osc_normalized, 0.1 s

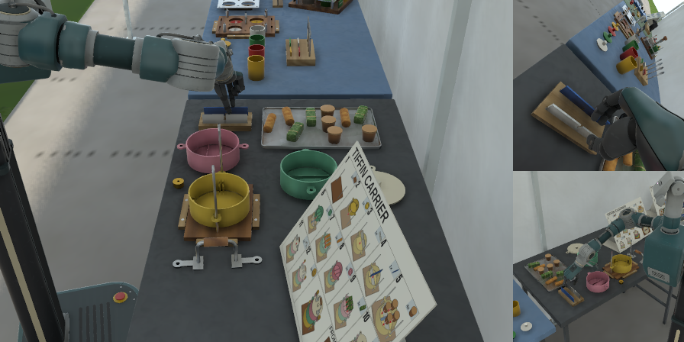R 529 134 72, 17 -6 -98, 27 96 -2, 22, tips 15 28 124, 23 65 125, 6 66 125, -10 40 66, -21 39 60. Base. Camera 259 -1294 867, 19 79 -58, 97 -25 -1

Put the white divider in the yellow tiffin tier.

[0.000, -0.005, -0.044, 0.000, 0.000, 0.000, 0.54, 0.000, 0.000, 0.000, 0.000, 0.000, 0.000, 0.000, 0.000, 0.000, 0.000, 0.000, 0.000, 0.000, 0.000, 0.000, 0.000, 0.000, 0.000]
